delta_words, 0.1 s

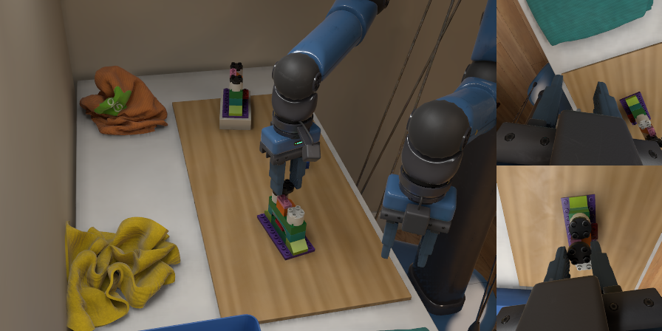R 94 690 853, 0 100 1, 88 0 48, 31. L 260 643 638, 0 100 0, -96 0 30, 43. Base. Camera 825, 2 61 79, 100 -4 0

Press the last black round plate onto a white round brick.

R right 18 down 9 near 32 cw 4 close 30 L right 0 B500500500
